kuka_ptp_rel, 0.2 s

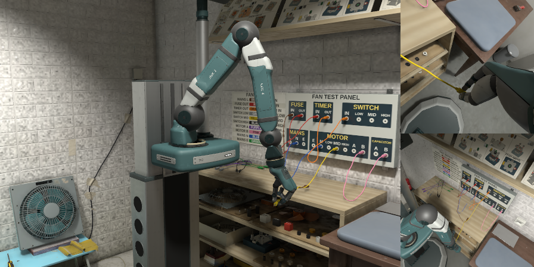R joints -32 30 141 -4 26, 318 195 40, -44 3 -90, 89 15 -43, 0, tips 14 35 124, 17 55 125, 6 45 63. Torso joints 660. Base. Camera 1079 -827 457, -75 65 -14, 65 76 -1

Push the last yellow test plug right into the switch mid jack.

PTP_REL {A1 -3.92, A2 0.75, A3 -1.19, A4 -1.18, A5 3.81}
GRIP(0.0)
